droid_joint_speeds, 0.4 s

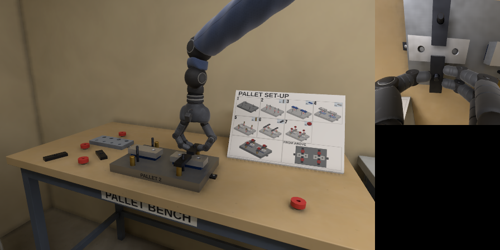R joints 89 68 -113 111 -67 -10 58, 608 -489 929, 1 0 -100, 29 96 0, 22, tips 0 -25 158, 15 20 160, -15 20 160. Torso joints 874. Base. Camera -187 -543 1239, 96 10 -26, 10 -99 1

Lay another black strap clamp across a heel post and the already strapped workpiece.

[0.06, -0.02, -0.11, -0.01, 0.06, 0.01, 0.00, 0.95, 0.000, 0.000, 0.000, 0.000, 0.000, 0.000, 0.000, 0.000, 0.000, -0.007, 0.000, 0.000, 0.000]
